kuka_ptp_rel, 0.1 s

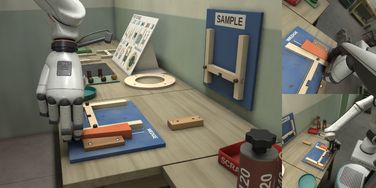R joints -39 14 122 -34 74 121, 390 215 38, -6 27 -96, -12 -96 -27, 54, tips 21 28 177, 33 104 177, 9 104 178, -14 57 94, -30 56 85. Torso joints 501. Base. Camera 392 -500 362, 24 91 -33, 97 -26 -2

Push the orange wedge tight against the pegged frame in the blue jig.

PTP_REL {A1 0.21, A2 0.23, A3 -0.43, A4 -0.12, A5 0.20, A6 -0.28}
GRIP(54.8)
SET_index({index_x 1.4, index_y 0.3, index_z 1.0})
